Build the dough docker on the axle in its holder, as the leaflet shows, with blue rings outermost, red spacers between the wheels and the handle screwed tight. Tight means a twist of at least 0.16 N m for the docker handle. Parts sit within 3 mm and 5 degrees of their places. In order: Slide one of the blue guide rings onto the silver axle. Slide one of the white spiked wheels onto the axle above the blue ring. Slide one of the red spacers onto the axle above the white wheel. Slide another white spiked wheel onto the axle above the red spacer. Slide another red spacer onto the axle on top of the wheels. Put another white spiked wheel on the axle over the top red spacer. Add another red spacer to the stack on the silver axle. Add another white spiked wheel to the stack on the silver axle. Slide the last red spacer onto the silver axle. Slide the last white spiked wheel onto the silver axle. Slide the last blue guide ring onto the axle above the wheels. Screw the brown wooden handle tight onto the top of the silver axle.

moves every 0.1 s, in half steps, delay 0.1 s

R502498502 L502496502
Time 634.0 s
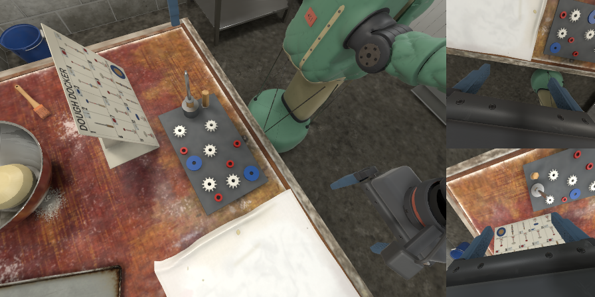C569 R471589379500600500543500410110e477555504 L569592254500600500456500590110e692556280

R503500497500510498500
R504502484502524492500 L501496504
R505504468503542486500
R506508454504560480500e502502439
R508510446503568478500e502504439
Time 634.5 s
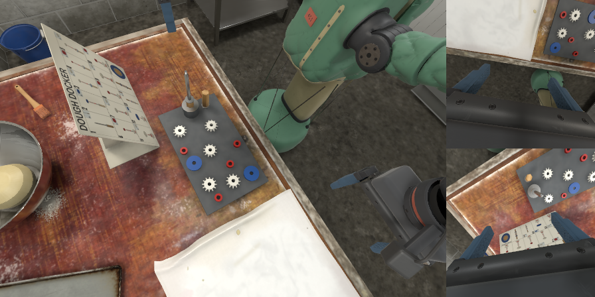C569 R472590373507600501522500402110e477555499 L569592254500600500456500590110e692556280

R508508446499570477500e500508447
R508508444497572477500e498514456
R506508444493570478500e496516464
R505510440490572479500e494516470
R505510440488570481500e494516480
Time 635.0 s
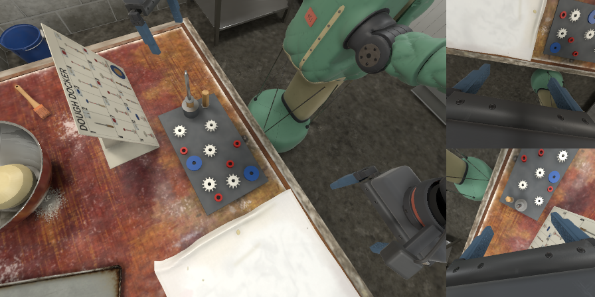C569 R474593358526596488458500409110e478556490 L569592254500600500457500590110e692556280

R503508439486568482500e497510487
R501506443483566486500e498506491
R500504453484556488500e499502494
R500504463486546491500
R500502473489536495500
